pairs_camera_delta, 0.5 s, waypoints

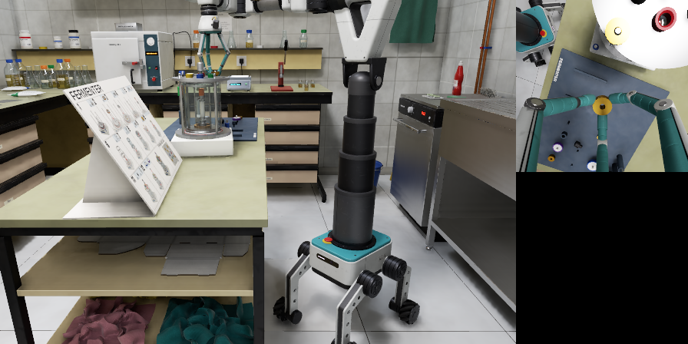R -167 -363 1435, 3 95 31, -99 -2 15, 21, tips 0 -16 199, 15 9 199, -15 9 199. Base. Camera 1157, 0 -95 -30

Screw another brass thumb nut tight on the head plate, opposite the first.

position x=-59 y=-21 z=-185 rotation rx=-1.2 ry=-33.3 rz=-10.7 grip=-15 thumb thumb_x=+0 thumb_y=+17 thumb_z=-6 index index_x=-22 index_y=-14 index_z=-10 middle middle_x=+20 middle_y=-12 middle_z=-9
